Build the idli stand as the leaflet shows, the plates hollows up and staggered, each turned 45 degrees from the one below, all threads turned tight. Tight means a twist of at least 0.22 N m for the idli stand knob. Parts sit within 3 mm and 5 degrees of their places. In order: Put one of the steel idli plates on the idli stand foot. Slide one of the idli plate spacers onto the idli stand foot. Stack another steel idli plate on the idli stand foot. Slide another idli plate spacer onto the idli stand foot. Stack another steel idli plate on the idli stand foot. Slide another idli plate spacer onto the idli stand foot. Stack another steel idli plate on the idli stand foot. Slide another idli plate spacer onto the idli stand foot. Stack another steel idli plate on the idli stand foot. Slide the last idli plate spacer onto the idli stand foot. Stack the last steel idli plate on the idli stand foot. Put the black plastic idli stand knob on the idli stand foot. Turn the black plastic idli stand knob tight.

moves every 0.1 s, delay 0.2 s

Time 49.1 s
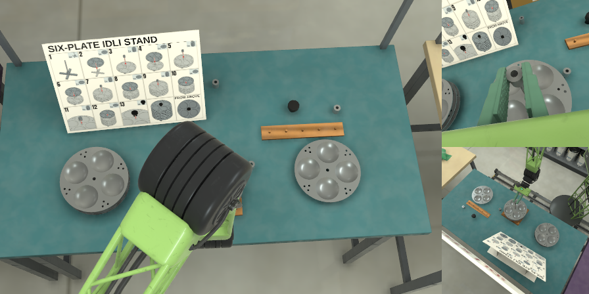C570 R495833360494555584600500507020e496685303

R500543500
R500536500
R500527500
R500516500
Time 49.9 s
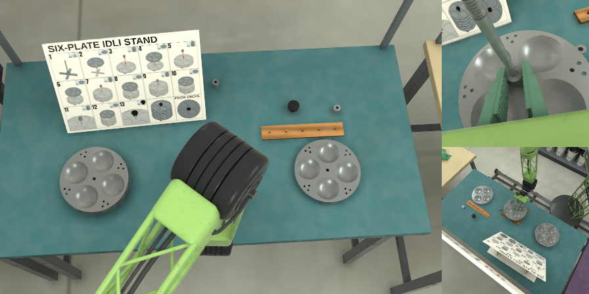C570 R496858360494555583600500507020e503707312

R500499499
hold
R500499499
hold
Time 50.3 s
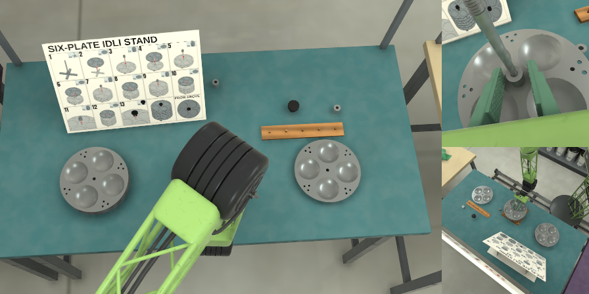C570 R496857360494555583600500507034e503707312

hold
R500498496
R501495492
R503490486500499499500
R507486481501498498500
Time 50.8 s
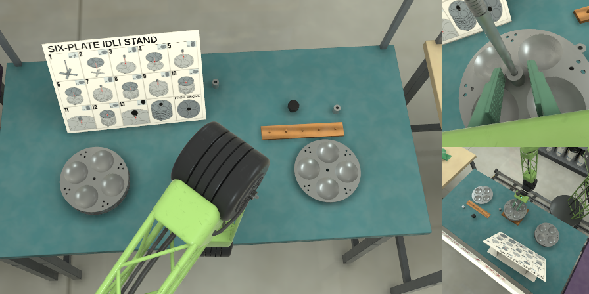C570 R496857358494555583600500507034e504706310

R518484480504496495500
R530483483508493491540
R543485490511489486540
R553487495513486483540
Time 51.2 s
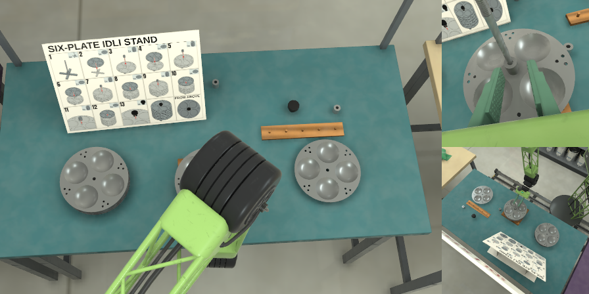C570 R501851351494552585599494511034e512703301

R558491496515485481540
R560494496516484480534
R560497497516484480500
R560498496516485480500
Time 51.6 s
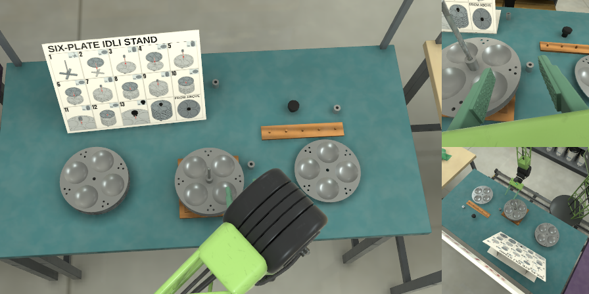C570 R524846348487536592590465527079e531709285

R559501495516485480500
R559502495516485480500
R559504496516485480500
R558505495516485480500
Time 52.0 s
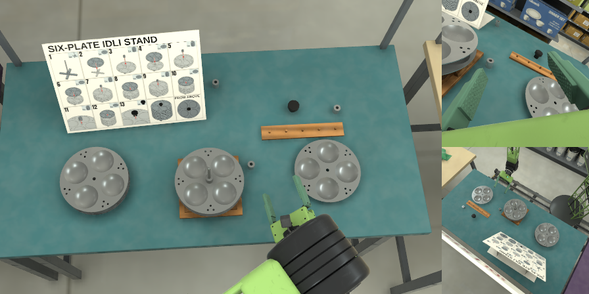C570 R550845347472520594566433534092e547722272

R556508495515485481500
R555509495515486482500
R551511495514487483500
R547512495513488484500
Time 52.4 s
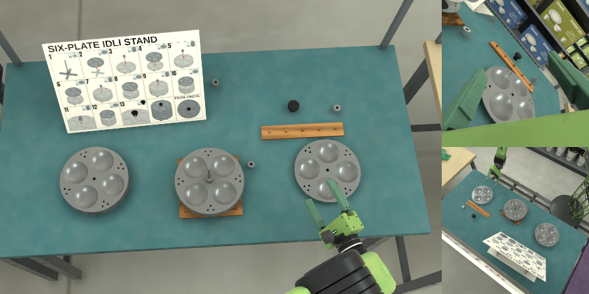C570 R575848345455509589535411527092e558742263

R543512496512490485500
R539513496511491487500
R534513497509492488500
R525510498507494491500
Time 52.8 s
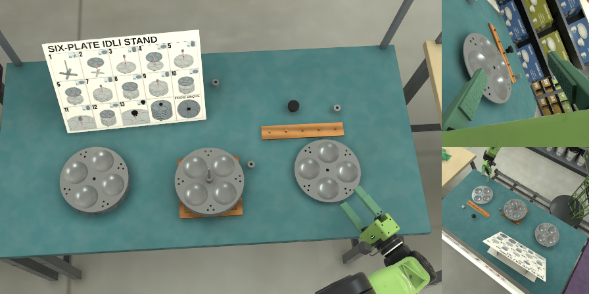C570 R595853342441506580509401514092e564766258

R516506499505496495500
R507503501503499498500
hold
hold
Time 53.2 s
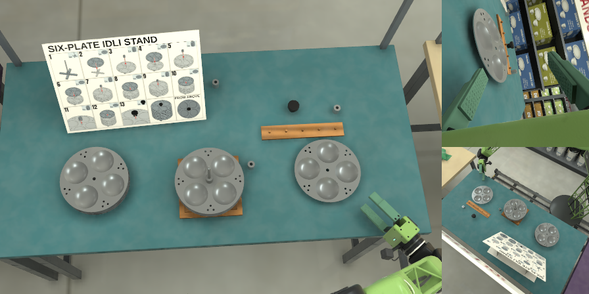C570 R605857341434506575496400505092e565780256

R500500500
R500501501
R498504503
R495509506
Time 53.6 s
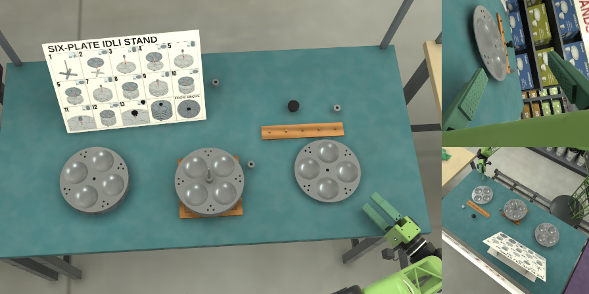C570 R605857342435506575496400504092e565780257

R491513510
R489512513
R488508514
R488504514
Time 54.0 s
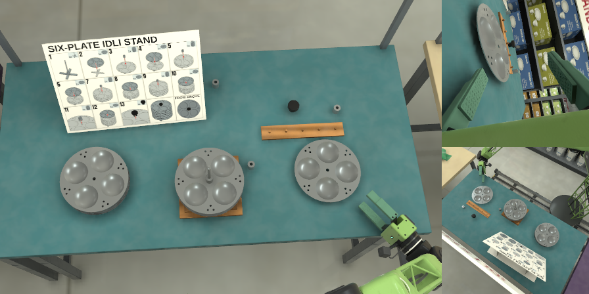C570 R602861345435505576496400504092e564783260

R489501513
R489501513
R489501513
R489501512
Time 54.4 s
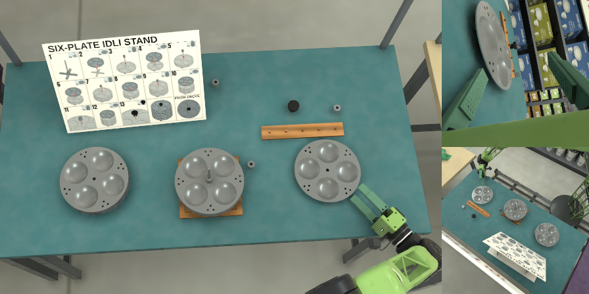C570 R597863350435506576496400504092e562782264

R492501510
R495501506500500500495
R496501504499500499500
R496501504498500498481
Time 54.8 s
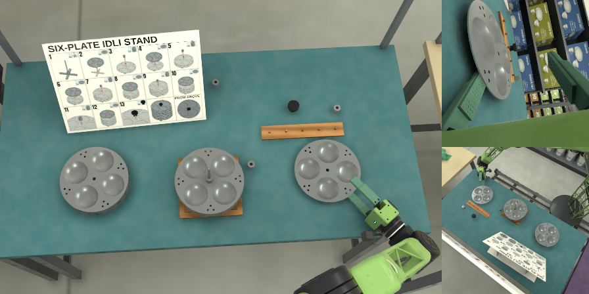C570 R593863355435506576496400504091e560781267

R497501504497500498500
R498503503497500498477
R498504503497500497500
R497503503497500497477
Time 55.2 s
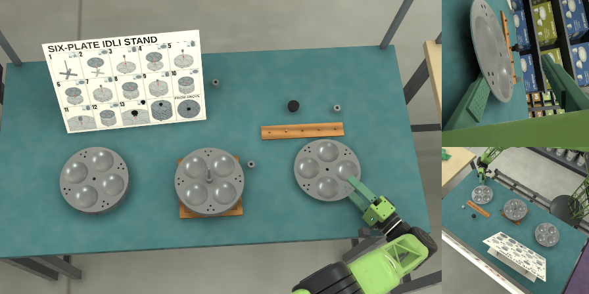C570 R592864357435510575494401508069e559778268

R497503503497500497500
R498504503497499498477
R498504503497500498500
R497505503497500497477
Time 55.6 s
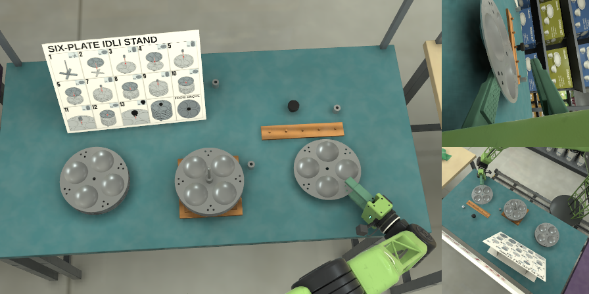C570 R591865358435516575490401512039e559776270

R497504502497500497500
R498505502497500498500
R500503501498500499500
hold
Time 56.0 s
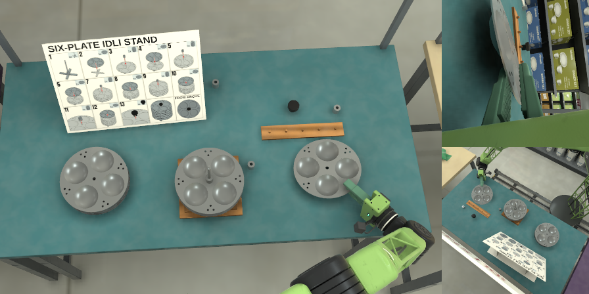C570 R590867359436521574486402516011e558774271

R500500500
R500500500500500500489
hold
hold
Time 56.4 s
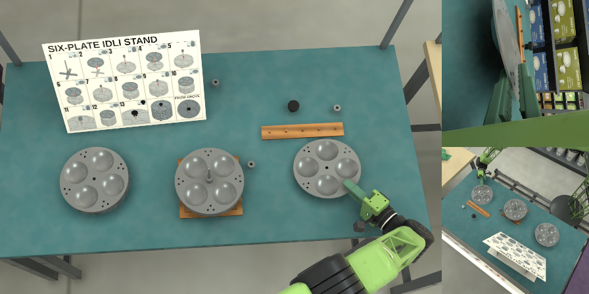C570 R590868359436523573485403517011e558773271

hold
hold
hold
hold
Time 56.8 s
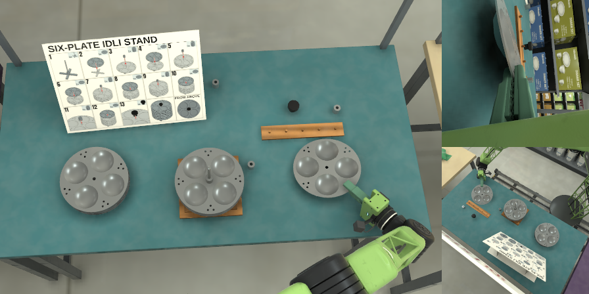C570 R590868359436522574486403517002e558774271

hold
R500496499501500501500
R500491499502500502500
R501483499506500505500
R500476499508500507500
R496470499509500508500
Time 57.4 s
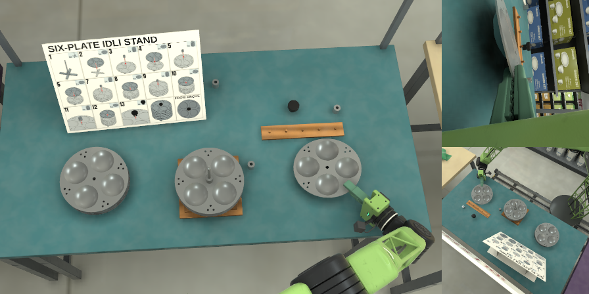C570 R590865359436519574488402515002e558773270

R490463499509499507500
R482461501507499505500
R473462503504498504500
R465463503
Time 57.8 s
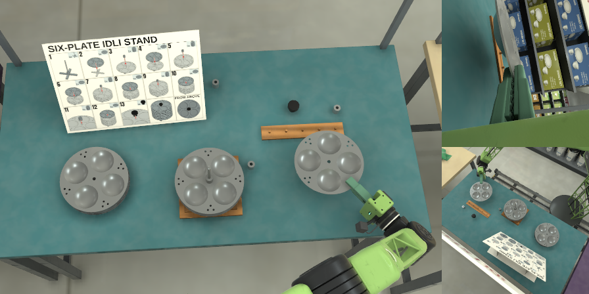C570 R587851359434503575498400503002e558765271

R460465502501497501500
R455468500
R453473499500497500500
R451476497500497500500
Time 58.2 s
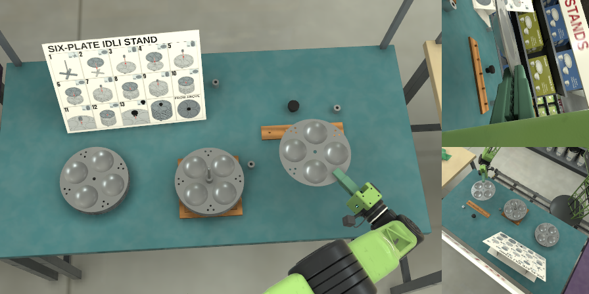C570 R571836360432499574501400500002e552743275

R450478495500496500500
R448481493500496500500
R448484491500497500500
R447488489500497500500
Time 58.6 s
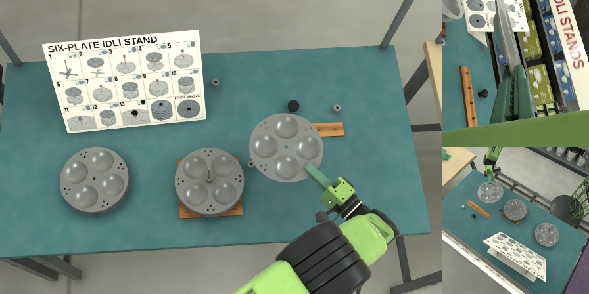C570 R550826358430500571500400500002e544725279

R447491488500496500500
R448495486500496500500
R449499485500497500500
R454503485500497500500
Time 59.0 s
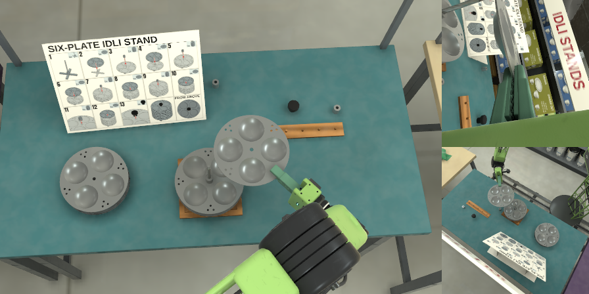C570 R527821353427500569500400500002e536714282

R462505487500497500500
R474505490
R484504494
R492502497
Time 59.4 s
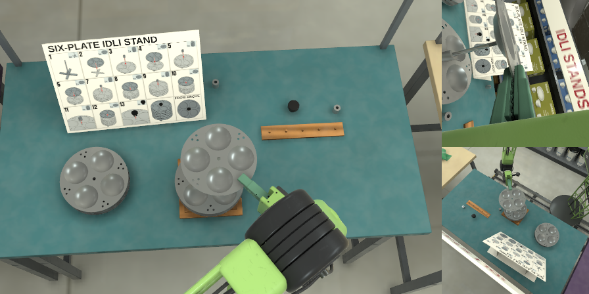C570 R509822347425500566500400500002e532710285

R497501499500499501500
hold
hold
R501503500
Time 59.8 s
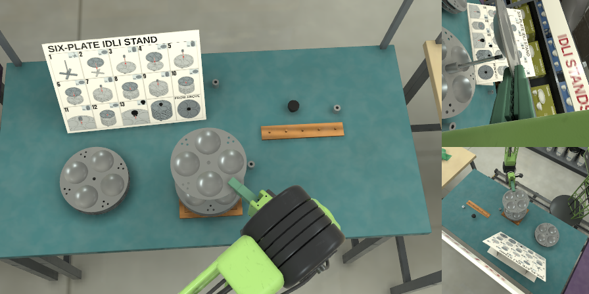C570 R506823346424500565500400500002e532711286

R501507500
R501512499
R501514499501500500500
R501512499
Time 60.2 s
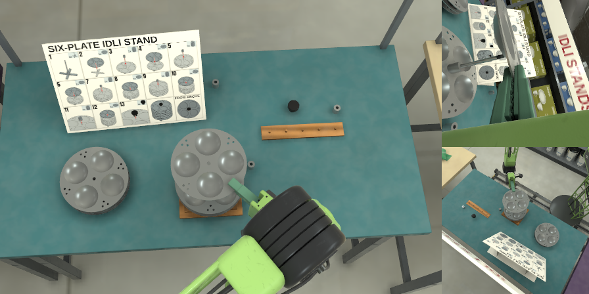C570 R506825346424500565500400500002e533713287

R500510500
R499507500
R500507500
hold
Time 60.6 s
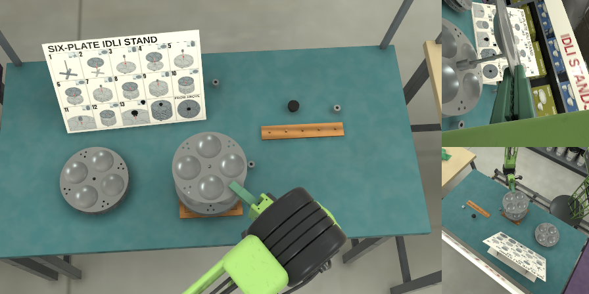C570 R507829346425498566502400498002e534719288

hold
hold
R499501500
R499498500
R499496500
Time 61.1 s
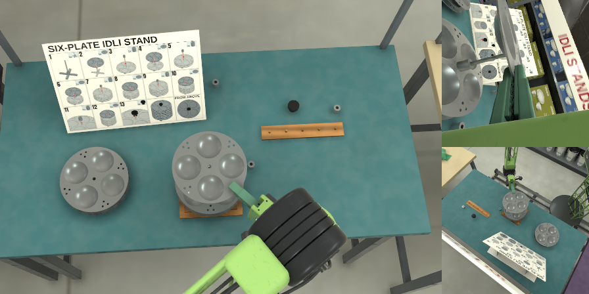C570 R507830346425496566503400497002e534719288

R499496499
R499500499
R499505500
R500506500
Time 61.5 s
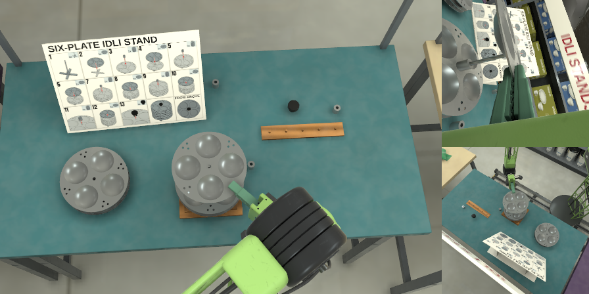C570 R506828345424500565500400500002e534716287

R500507500
hold
hold
hold
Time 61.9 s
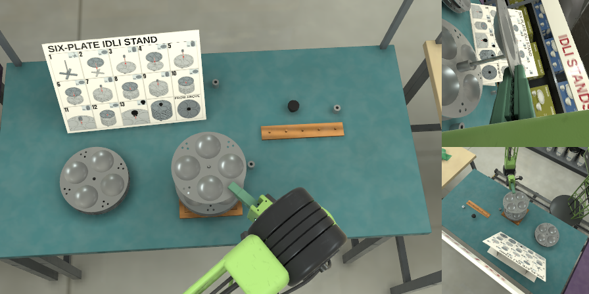C570 R506830345425496566502400497002e534719288

R500501500
R500498500
R501496500
R502496500
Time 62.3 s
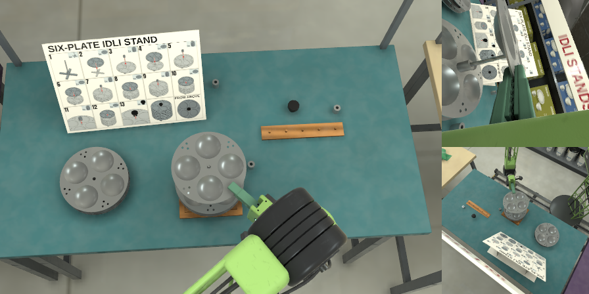C570 R506829345424498565502400498002e534718288

R502500500
R501505500
R500506500
R500507500
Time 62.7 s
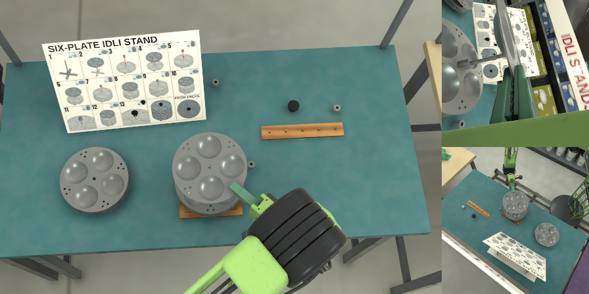C570 R507829345424499565501400499002e534717287

hold
hold
hold
R500501500
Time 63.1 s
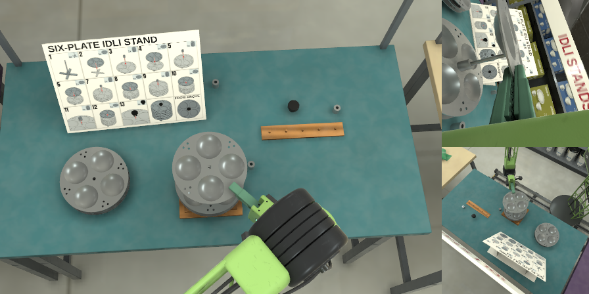C570 R507830345425497565502400498002e535719288

R500498500
R499496501
R499496502
R499500502
R499505501
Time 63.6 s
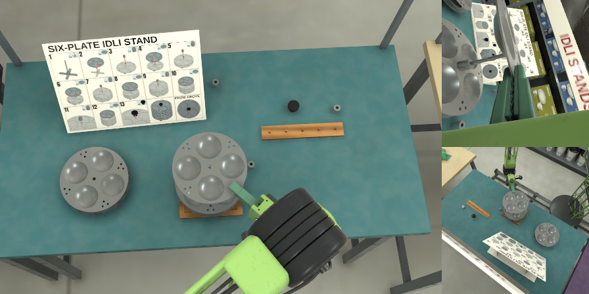C570 R507829346424500565500400500002e534716287

R500506501
R500504500
R500502500
hold
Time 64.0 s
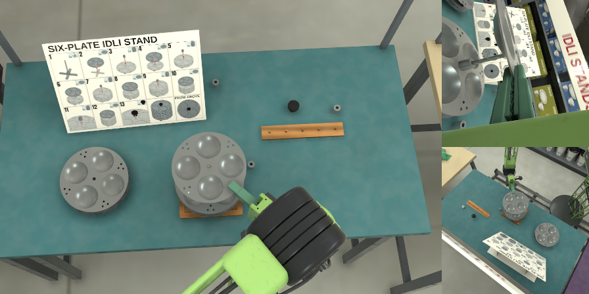C570 R506830346424500565500400500002e534718288

hold
hold
R500505500
R500511500
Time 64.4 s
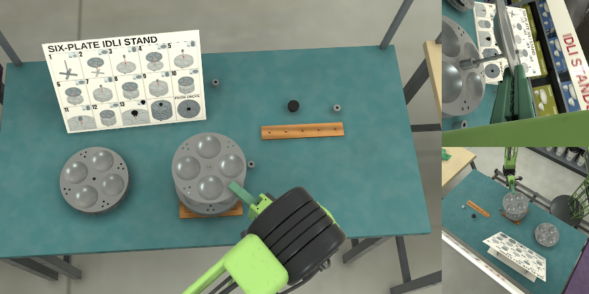C570 R506831346424500565500400500002e534718288

R500521500
R500529500
R500534500
R500533500
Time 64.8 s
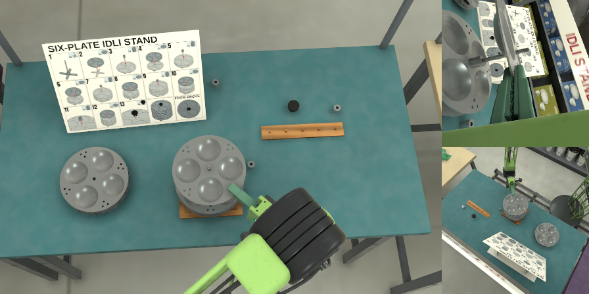C570 R506839346424500565500400500002e536726290

R500526500
R500519500
R500511500
R500505500
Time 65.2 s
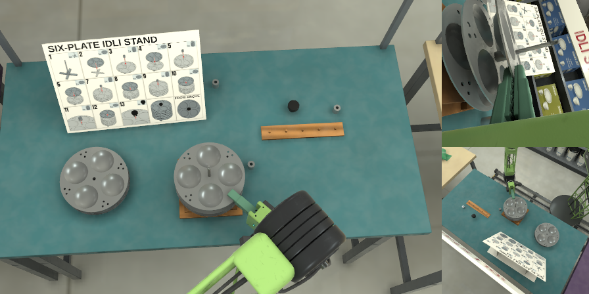C570 R506851346424500565500400500002e538737292

R500501500
R500500500500500500510
R501499499
R502498498
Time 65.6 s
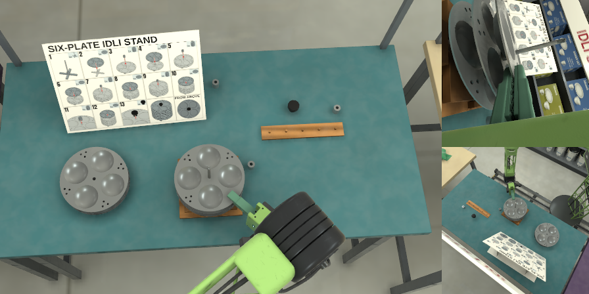C570 R506852346424500565500400500005e538739292

hold
R500499500
hold
hold
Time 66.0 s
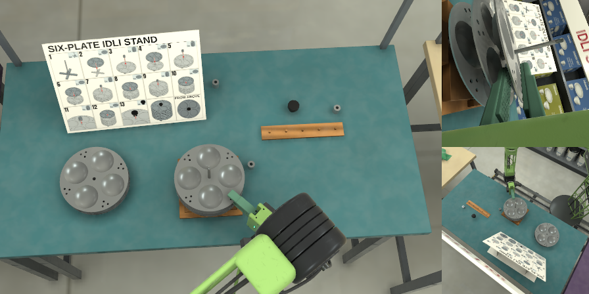C570 R507852346424500565500400500016e539738291

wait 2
R503500498
R506500495
R510500490
R514500487
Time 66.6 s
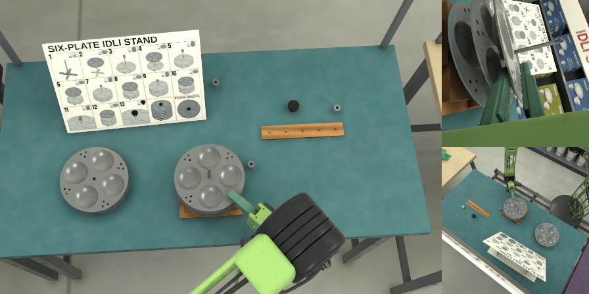C570 R508852345424500565500400500016e540738290

R517496482
R517491477
R514484472
R511478470
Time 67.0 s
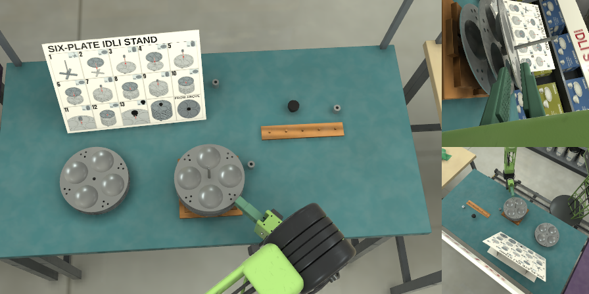C570 R514851338424500565500400500016e545737283

R506475471
R503475474
R501482482
R501488488
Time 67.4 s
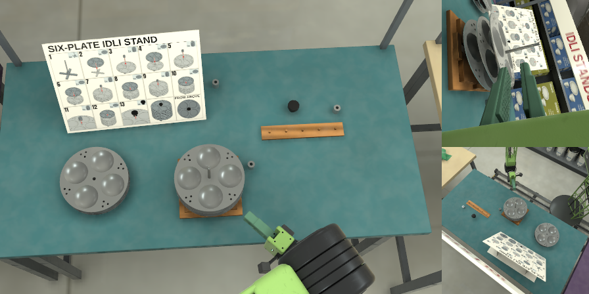C570 R518841326425500566500400500016e548726272

hold
R500498499
hold
hold
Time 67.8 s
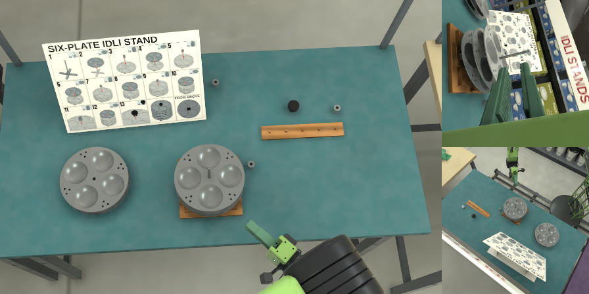C570 R518837322424500566500400500016e549723270

B499500501
B492505509
B481513522
B472520532
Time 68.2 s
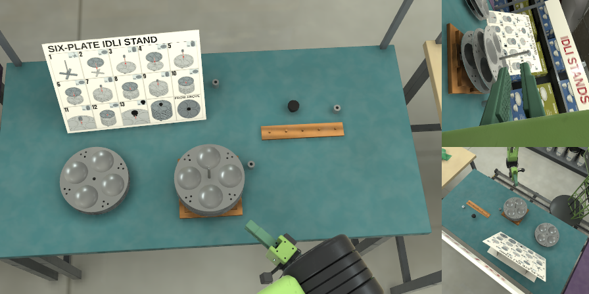C570 R516837322424500565500400500016e547723271

B473520532
B483513520
hold
hold
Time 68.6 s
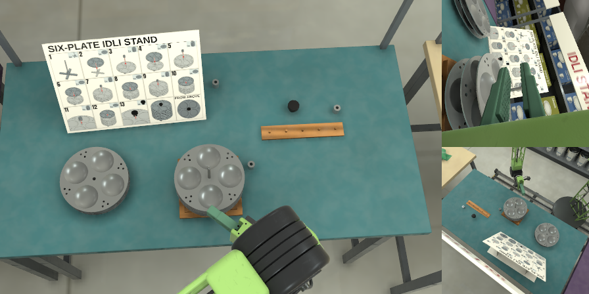C570 R489837331419500558500400500016e525723283

hold
hold
hold
hold
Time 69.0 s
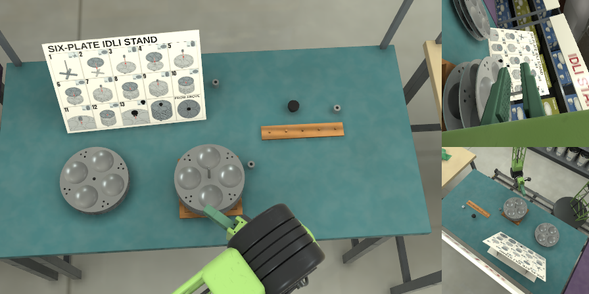C570 R491837331419500558500400500016e526723282

R501493499498500500518
R502485497496500501500
R503472495493500501500
R505462495490500502500
R506451496485501503500
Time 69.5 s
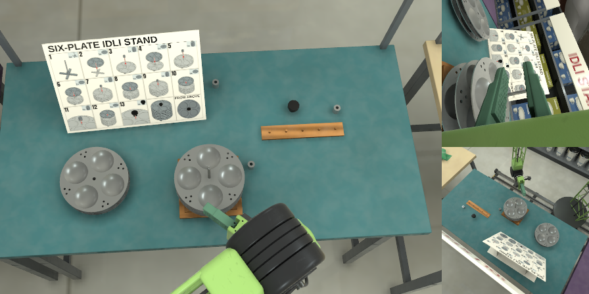C570 R491832330419501558501400504034e524715280

R508446499481502503500
R509447507478503504500
R510453517475505505500
R511466530473507507500
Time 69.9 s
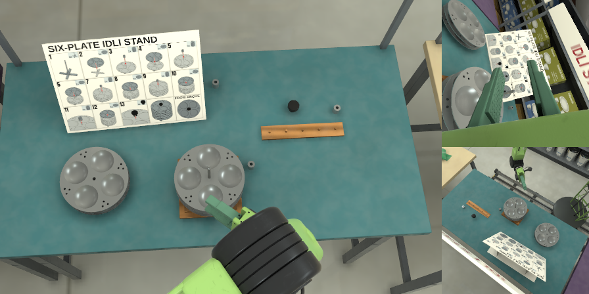C570 R494811330420513558505404528034e515690272

R510478540472509507500
R508493550472512507500
R507503556474514508500
R505512559477514508500
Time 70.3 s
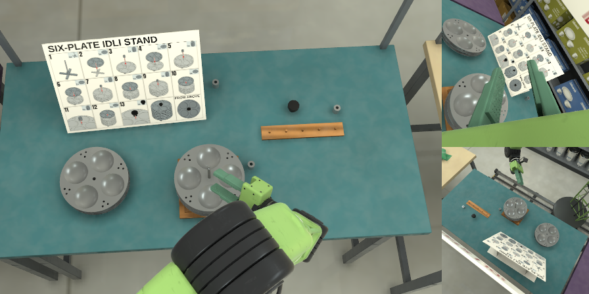C570 R499798344424529559519424562034e503677274

R504519561479515507500
R502524559482515507500
R501527558485514507500
R500532556487513506500
